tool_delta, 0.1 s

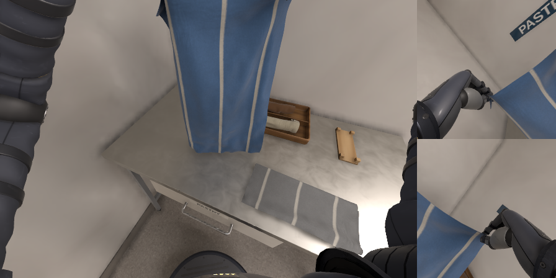R 167 44 453, -17 81 57, -23 -59 77, 0, tips 14 38 125, 17 51 125, 6 45 62, -10 43 56, -22 41 51. L -89 45 415, 1 80 59, -2 59 -80, 0, tips 13 -47 122, 22 -51 126, 3 -48 125, -13 -47 121, -27 -49 109. Base. Head -8 49. Camera 1437, 0 75 66, 100 0 0

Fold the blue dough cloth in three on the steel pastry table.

R498499500500500500500t504535483i506469483m500499501r499499501l501499501 L502500500500500500500t505476488i497518492m501506496r500499500l500500500 B500500500
